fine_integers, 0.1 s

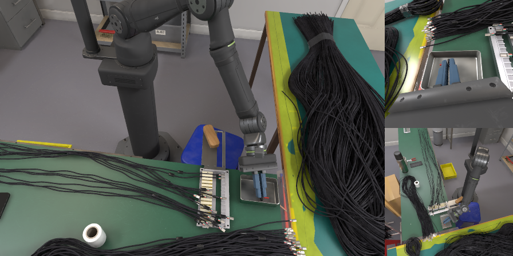R 546 -521 20, 21 -81 -55, -97 -25 0, 6. Camera 338 -905 793, -4 62 -78, 99 11 4
54646,-52112,2049,18579,-14322,10025,608

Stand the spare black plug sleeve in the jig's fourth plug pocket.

54452,-52310,4099,20238,-13593,10297,510
